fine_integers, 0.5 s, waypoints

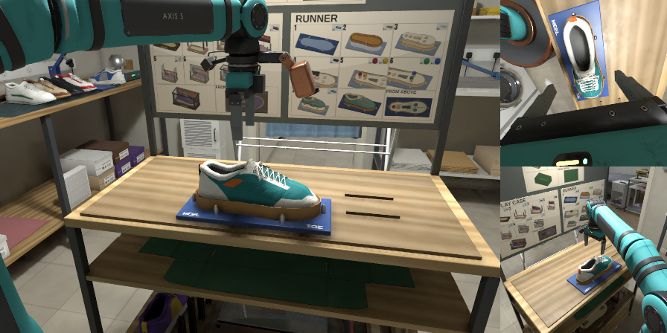R 396 -369 218, 0 0 -100, 94 -33 0, 110. Camera -355 -292 423, 92 -11 -37, -12 -99 -1
39575,-36917,21844,-25600,-18187,50,11000

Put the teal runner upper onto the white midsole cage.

done
